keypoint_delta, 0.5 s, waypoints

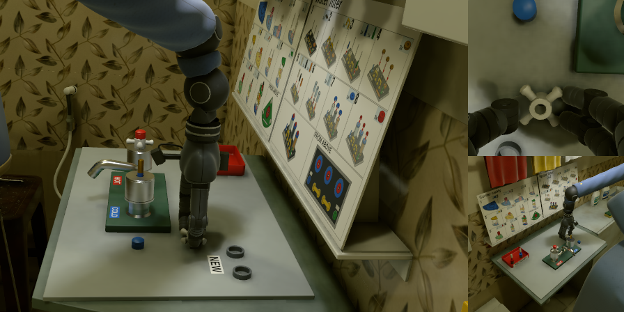R -27 478 945, -1 100 0, -12 0 99, 30, tips 0 -27 176, 15 26 178, -15 26 178. Camera 510, 3 33 94, 100 -10 0

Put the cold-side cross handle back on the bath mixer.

R499479500499500515500500486t500512496i500490497m500490497
